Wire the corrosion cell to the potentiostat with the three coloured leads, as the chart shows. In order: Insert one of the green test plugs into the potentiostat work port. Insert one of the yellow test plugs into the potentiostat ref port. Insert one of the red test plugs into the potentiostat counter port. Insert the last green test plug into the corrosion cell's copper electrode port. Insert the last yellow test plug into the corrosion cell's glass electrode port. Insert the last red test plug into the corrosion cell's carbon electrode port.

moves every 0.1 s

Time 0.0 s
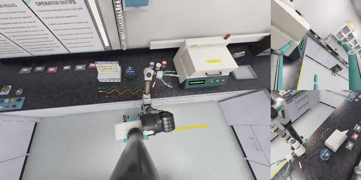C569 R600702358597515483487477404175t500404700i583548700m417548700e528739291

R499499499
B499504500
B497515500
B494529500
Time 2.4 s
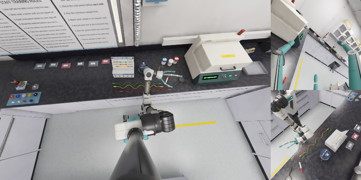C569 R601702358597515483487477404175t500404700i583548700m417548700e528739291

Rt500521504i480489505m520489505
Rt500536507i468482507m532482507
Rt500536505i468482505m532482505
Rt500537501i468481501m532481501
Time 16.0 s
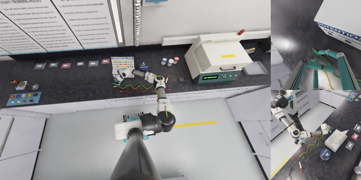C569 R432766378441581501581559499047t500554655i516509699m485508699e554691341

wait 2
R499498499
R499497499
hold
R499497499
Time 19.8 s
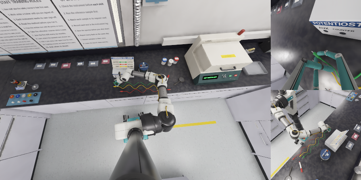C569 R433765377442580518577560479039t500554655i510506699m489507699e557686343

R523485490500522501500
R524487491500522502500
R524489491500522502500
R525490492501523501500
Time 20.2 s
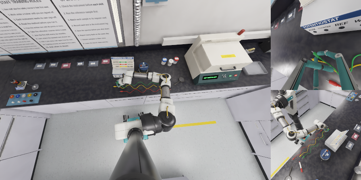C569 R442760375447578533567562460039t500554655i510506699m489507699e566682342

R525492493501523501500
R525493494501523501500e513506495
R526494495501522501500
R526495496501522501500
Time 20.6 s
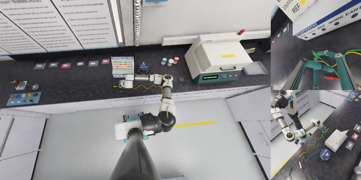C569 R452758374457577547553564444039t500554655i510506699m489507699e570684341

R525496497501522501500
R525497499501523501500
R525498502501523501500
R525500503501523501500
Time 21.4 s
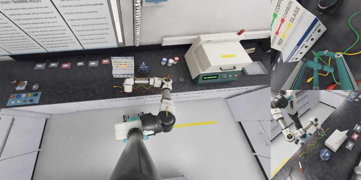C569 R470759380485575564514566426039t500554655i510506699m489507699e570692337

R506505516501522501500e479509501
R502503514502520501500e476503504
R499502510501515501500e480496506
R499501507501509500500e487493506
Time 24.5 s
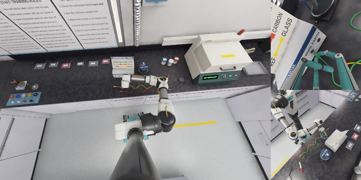C569 R474764395500575566499566425040t500554655i510507699m489508699e561691340

hold
hold
Ri479485489m523485489
Ri478485489m523484489
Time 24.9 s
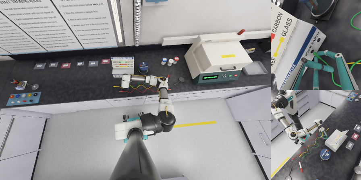C569 R474764394500575566499566425037t500554655i510502697m490503698e561691340

Ri478488490m522487490
Ri479496492m520495492
hold
Rm521496492
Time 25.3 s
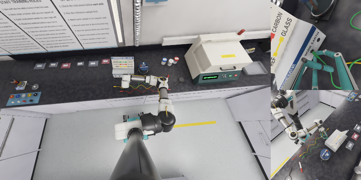C569 R474764394500575566499566425036t500554655i509500697m490501697e561692340

hold
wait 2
R499498503
R499498504
R499497505
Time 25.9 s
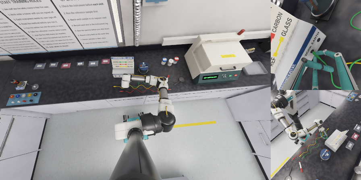C569 R474764395500575566499566425036t500554655i509501697m490502697e561691340

R499498506
hold
hold
R500498502
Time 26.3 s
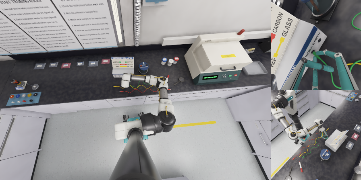C569 R474764396500575566500566425036t500554655i509502697m491502697e561691340

hold
hold
hold
Ri510506500m490506500
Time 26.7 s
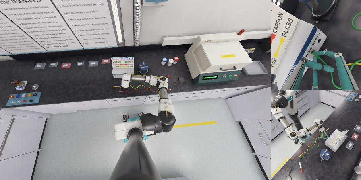C569 R474764396500575566500566425036t500554655i510502697m490503697e561691340

Ri513508499m487508499
Ri513507498m487507498
Ri506504500m493504500
Ri497500502m503500502
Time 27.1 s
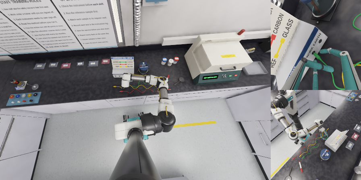C569 R474763396500575566499566425056t500554655i522510696m477511696e561691340

Ri494499503m506498503
Rm506498502
Ri497500501m504499501
Ri498500501
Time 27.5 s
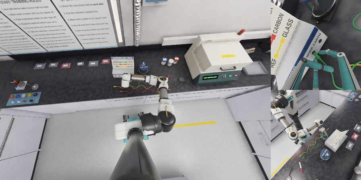C569 R474763396500575566499566425047t500554655i516509699m484509699e561691340

Ri499500501
hold
R499499499
hold
R499499498
R499499494
R498499489
R498499487500499499500
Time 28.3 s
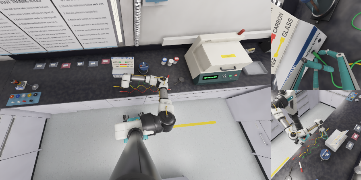C569 R474764395500575566499566425047t500554655i515509700m485509699e561691340

R499499488
R499499492
hold
R499499498
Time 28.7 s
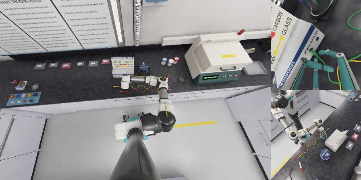C569 R473764392500575566500566425047t500554655i515509700m485509699e561692340

hold
hold
Ri480489492m520489492
hold
Ri482490493m517490493
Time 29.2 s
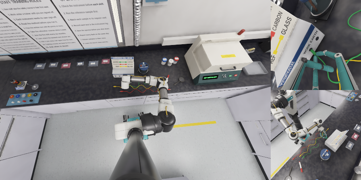C569 R473764392500575566501566425033t500554655i507502696m493502696e561692340

Ri480491490m520491490
Ri480493491m520493491
Ri482495492m520495491
hold
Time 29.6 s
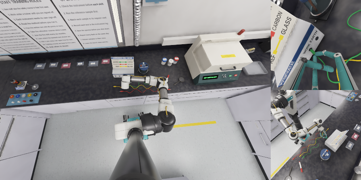C569 R473764391500575566501566425031t500554655i506500695m494499695e561692340

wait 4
R499498503
R499498506
R499497509
R499496513
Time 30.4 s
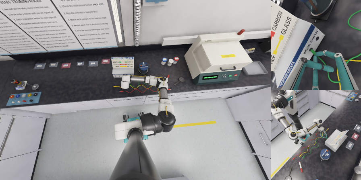C569 R473764393500576566501566424032t500554655i506502695m494502695e561692340

R500495516
R500495518
R501496518i484489493m519490491
R501497517i484490494m519489491
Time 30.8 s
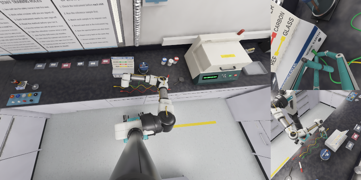C569 R473763396500576565501565424036t500554655i508508696m495506695e561691342

Ri483489493
hold
Ri483488493
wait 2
R501501509
R501502504
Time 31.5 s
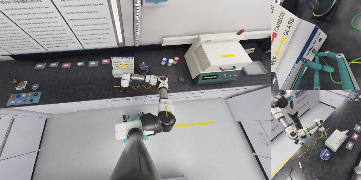C569 R473762396500576565501565424037t500554655i508509696m496507695e561691342

R501503498
R501504493
R501503491
R501502490i484495494m518494492
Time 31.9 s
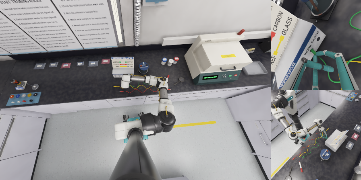C569 R474764393500575566501566425032t500554655i507500695m495499695e561692340

Ri486498495m518498492
Ri487499496m519500493
Ri488498496
R499499497500500500500i487498495m518498492
hold
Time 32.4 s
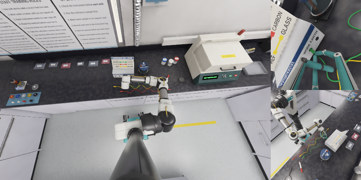C569 R474764391500575566500566425031t500554655i507498695m496499695e562692339

Ri510506500m487508502
Ri509506498
Ri508505498m486507502
Ri506505502m491505502
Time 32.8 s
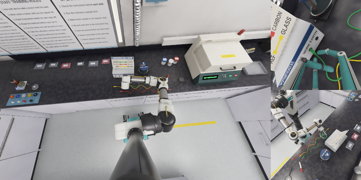C569 R474764391500575566500566425045t500554655i515504693m484506696e561692339

Ri501504504m499503502
Ri498503504m502501502
Ri498501503m504500502
Ri499501502
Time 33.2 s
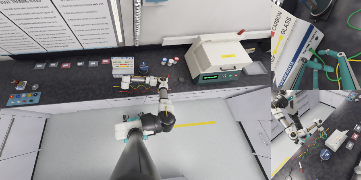C569 R473764391500575566500566425047t500554655i516508698m483509699e561692339

hold
hold
hold
R500498497500499500500e503496501
R500495495500497500500
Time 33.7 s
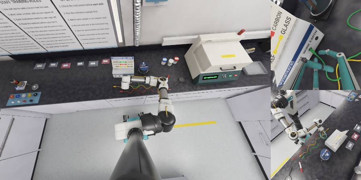C569 R474764391499575566501566425047t500554655i516509699m484509700e561692339

R500491491500491500500
R500487487500485499500
R500483483499480499500
R498481479499478499500
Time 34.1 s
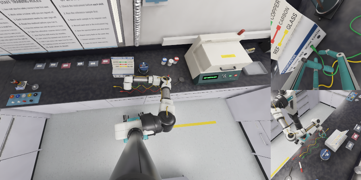C569 R473760386488575565515566426047t500554655i516509699m485509700e568689340

R495480478499478499500
R492481477499478499500
R489483478499478499500
R486485480499478499500e516482501
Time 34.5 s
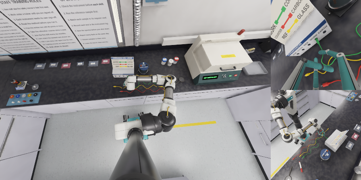C569 R469754379472576559535565432047t500554655i516509699m485509700e576683339

R482489481498478499500
R479492483498478499500
R477496484499477499500
R475499487499477499500
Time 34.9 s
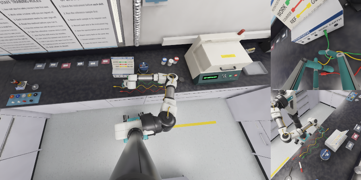C569 R461751372459578548553563443047t500554655i516509699m485509700e578678340

R474503489499477499500
R473506491498478499500
R473509493499478499500e491493505
R474511495499478499500e487492506
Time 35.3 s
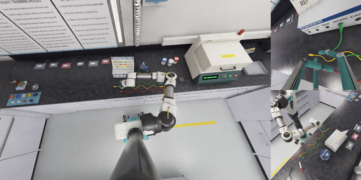C569 R451754368449579534568561459047t500554655i516509699m485509700e575676342

R475513496499477499500
R476515498499477499500
R478517499499477499500
R480518501499478500500
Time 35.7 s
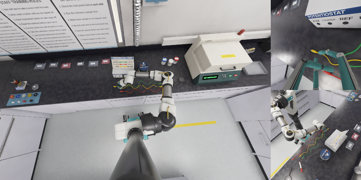C569 R443760367443580518577559478047t500554655i516509699m485509700e569675344

R483516501499478500500
R488514502499479500500
R491509501499483500500
R495506500500489500500
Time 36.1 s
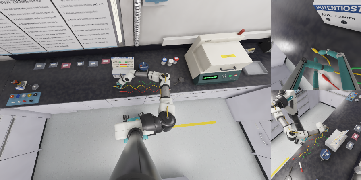C569 R439765367441581503581559495047t500554655i516509699m485509700e564681343

hold
hold
R499499498500499500500
hold
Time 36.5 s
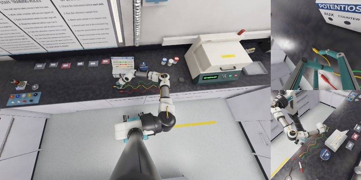C569 R438765367441581501581559498047t500554655i516509699m485509700e563682343

hold
hold
R492504499
R485509500501499500500
R480515500
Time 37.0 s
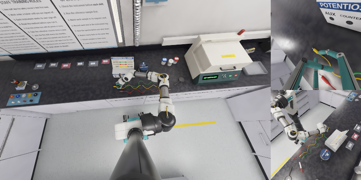C569 R436767367441581501581559498047t500554655i516509699m485509700e561684343

R481518500501498499500
R487517499500499499500
R493512499
R498506500
